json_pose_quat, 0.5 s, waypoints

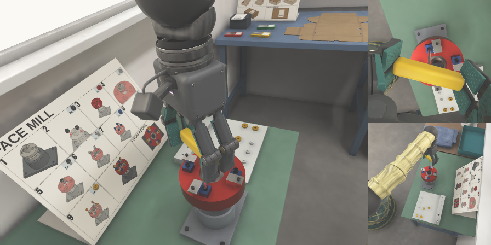R 745 186 263, 0 0 -100, 76 -65 0, 83. Base. Camera 658 434 522, 30 -73 -61, -95 -28 -14
{"arm": {"position": [0.745, 0.186, 0.263], "rotation": [0.002, 0.908, 0.418, 0.000], "gripper": 0.083}, "base": [0.000, 0.000, 0.000]}

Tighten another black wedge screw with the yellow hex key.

{"arm": {"position": [0.746, 0.183, 0.265], "rotation": [-0.001, 0.993, -0.120, 0.002], "gripper": 0.073}}
